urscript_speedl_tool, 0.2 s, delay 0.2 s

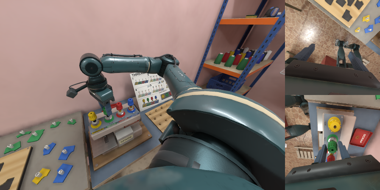R -164 315 303, 1 100 0, -75 1 66, 38. L -436 227 -158, 0 100 0, 63 0 78, 110. Base. Head -51 37. Camera 1338, 0 60 80, 100 0 0

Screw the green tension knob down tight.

speedl(in_tool([0.000, 0.000, 0.000, 0.03, -0.02, -2.04]), a=5) # right
rq_move(168) # right
speedl(in_tool([0.000, 0.000, 0.000, 0.00, 0.00, 0.00]), a=5) # left
rq_move(0) # left
set_base([0.000, 0.000, 0.00])
set_head([0.00, 0.00])
